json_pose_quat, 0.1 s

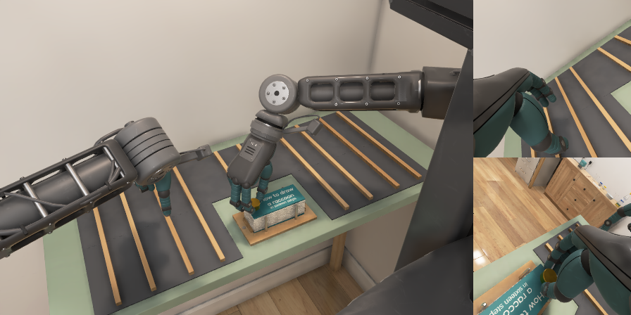R 507 23 893, 1 0 -100, -49 87 0, 19, tips 15 28 124, 24 62 125, 6 62 125, -11 42 56. L 536 199 947, 2 0 -100, -99 -12 -2, 61, tips 15 -9 124, 24 -85 125, 6 -85 125, -10 -40 66. Base. Camera -22 193 1469, 75 -20 -63, -31 -95 -6
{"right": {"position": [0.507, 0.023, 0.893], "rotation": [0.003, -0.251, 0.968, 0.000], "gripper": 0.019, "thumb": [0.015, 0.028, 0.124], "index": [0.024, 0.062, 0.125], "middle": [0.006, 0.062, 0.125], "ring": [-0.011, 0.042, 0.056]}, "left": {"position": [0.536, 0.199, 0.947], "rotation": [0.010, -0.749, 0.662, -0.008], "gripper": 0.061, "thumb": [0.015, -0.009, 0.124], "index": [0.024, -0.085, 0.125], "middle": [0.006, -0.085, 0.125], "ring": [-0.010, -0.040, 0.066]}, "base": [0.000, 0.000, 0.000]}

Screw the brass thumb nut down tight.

{"right": {"position": [0.507, 0.021, 0.893], "rotation": [0.004, -0.066, 0.998, 0.004], "gripper": 0.004, "thumb": [0.016, 0.037, 0.122], "index": [0.023, 0.058, 0.124], "middle": [0.006, 0.055, 0.123]}, "left": {"position": [0.536, 0.198, 0.947], "index": [0.024, -0.084, 0.125], "ring": [-0.010, -0.040, 0.067]}}
